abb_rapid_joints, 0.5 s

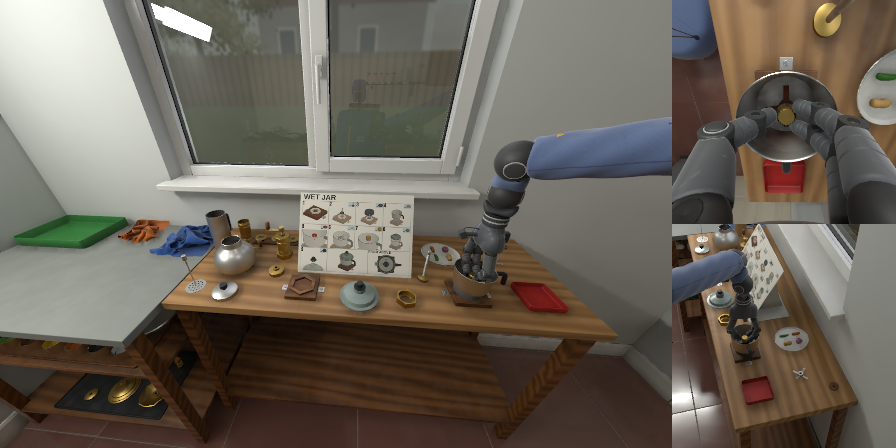R joints -25 119 20 117 -70 19 151, 596 -542 97, -1 0 -100, 95 -32 0, 19, tips 0 -21 177, 15 20 178, -15 21 178. Torso joints 525. Base. Camera 143 -23 577, 86 -15 -49, -17 -98 0
MoveAbsJ [-25.5,119.1,19.5,117.5,-70.1,18.6,150.5], vmax, fine, tool0;
g_MoveTo 19.0;
Set_thumb [0.0,-21.0,176.7];
Set_index [15.2,20.5,178.0];
Set_middle [-15.2,20.6,178.3];
Set_torso [525.2];
Set_base [0.0,0.0,0.0];

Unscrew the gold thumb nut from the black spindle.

MoveAbsJ [-24.3,120.6,16.6,117.7,-67.6,19.1,129.2], vmax, fine, tool0;
g_MoveTo 0.2;
Set_thumb [0.0,-6.6,170.3];
Set_index [15.2,9.3,173.8];
Set_middle [-15.2,8.6,174.0];
